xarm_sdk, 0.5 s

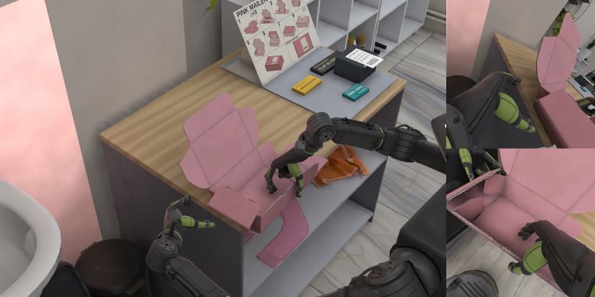R 491 2 27, -31 24 -92, 93 29 -24, 65, tips 15 6 124, 24 87 125, 6 84 124, -10 40 67, -22 39 60. L 607 232 28, -11 -92 -37, -99 11 3, 96, tips 15 12 123, 24 -106 124, 6 -106 125, -10 -40 67, -22 -39 60. Base. Camera -188 911 1175, 54 -53 -66, -71 -71 -1
right.set_servo_cartesian([491.4, 2.2, 27.1, -165.5, -17.9, 102.7])
right.set_gripper_position(573)
right.move_thumb(15.5, 6.3, 124.1)
right.move_index(23.6, 87.4, 125.2)
right.move_middle(6.1, 84.5, 123.5)
right.move_ring(-9.6, 40.4, 66.5)
right.move_little(-21.6, 39.2, 60.0)
left.set_servo_cartesian([607.1, 231.8, 27.6, 175.1, -67.9, -91.7])
left.set_gripper_position(850)
left.move_thumb(14.9, 12.4, 122.8)
left.move_index(23.9, -106.0, 124.2)
left.move_middle(6.2, -106.4, 125.4)
left.move_ring(-10.1, -40.0, 66.5)
left.move_little(-21.7, -38.8, 59.9)
base.move(0.0, 0.0, 0.0)

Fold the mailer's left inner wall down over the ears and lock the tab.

right.set_servo_cartesian([491.7, 0.7, 11.1, -163.3, -17.5, 101.9])
right.set_gripper_position(411)
right.move_thumb(15.2, 15.2, 124.7)
right.move_index(23.6, 81.1, 125.2)
right.move_middle(6.3, 81.1, 124.9)
right.move_ring(-9.6, 40.4, 63.5)
right.move_little(-20.6, 39.2, 57.0)
left.set_servo_cartesian([608.8, 231.6, 25.8, 175.3, -67.9, -91.9])
left.move_thumb(15.1, 11.8, 122.4)
left.move_index(23.8, -105.4, 124.1)
left.move_middle(6.1, -105.9, 125.0)
left.move_ring(-10.2, -39.9, 66.2)
left.move_little(-21.0, -38.8, 59.7)
